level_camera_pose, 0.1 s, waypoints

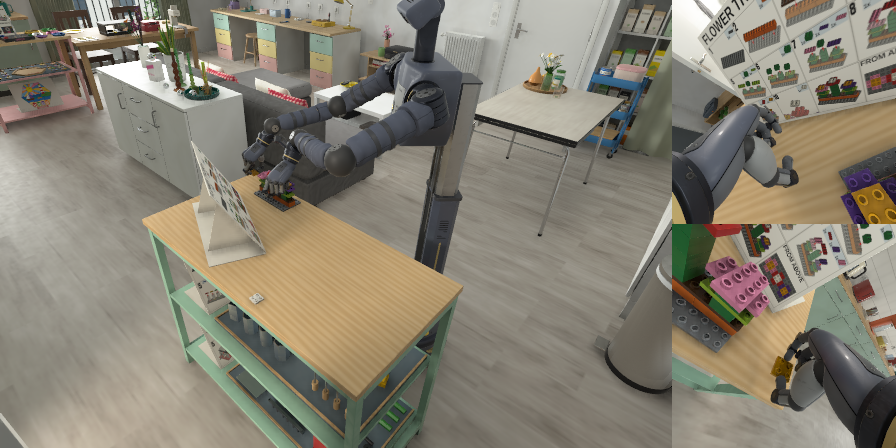R -341 855 1601, -14 98 13, -67 0 -74, 16, tips 17 25 107, 18 67 108, 7 45 63, -10 42 56, -22 42 51. L -195 780 1292, 0 100 0, 68 0 73, 24, tips 16 -19 106, 16 -74 108, 6 -43 74, -10 -40 66, -21 -39 60. Base. Camera 893, 1 57 82, 100 -3 0
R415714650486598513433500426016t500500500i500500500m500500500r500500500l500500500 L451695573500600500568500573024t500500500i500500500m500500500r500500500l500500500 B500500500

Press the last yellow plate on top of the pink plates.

R421703639487599512433500426001t500505498i501495498m500499501r500501499l501499500 L451697553500600500553500585025i500501500l500500499
